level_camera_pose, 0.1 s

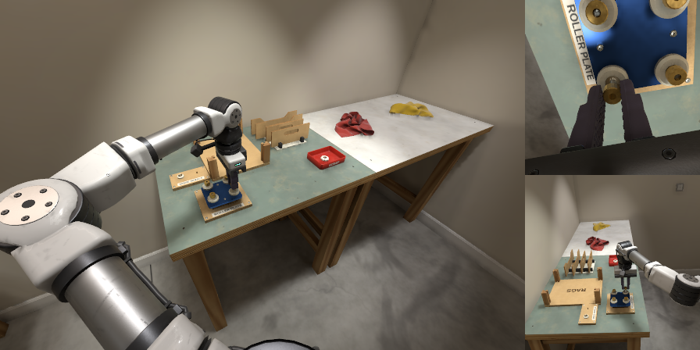R -91 422 482, -1 100 1, -49 -1 87, 17. Base. Camera 510, 0 63 78, 100 0 0
R477606371499600501451499587017 B500500500

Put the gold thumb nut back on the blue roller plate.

R477606371499600501449499586000
